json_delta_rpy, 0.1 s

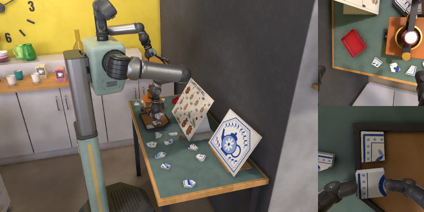R 349 22 48, -2 0 -100, 3 100 -1, 33, tips 0 -27 130, 23 104 128, 0 25 130, -23 102 129. L 493 359 324, 28 -21 -94, -93 16 -32, 126, tips 0 76 145, 23 -103 129, 0 -74 147, -23 -103 129. Base. Camera -192 -1390 903, 33 84 -44, 92 -38 -3

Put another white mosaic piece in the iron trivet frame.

{"right": {"position": {"x": 0.0, "y": -0.2, "z": -0.8}, "grip": 0.15}, "left": {"position": {"x": 0.1, "y": -0.6, "z": 0.2}}}
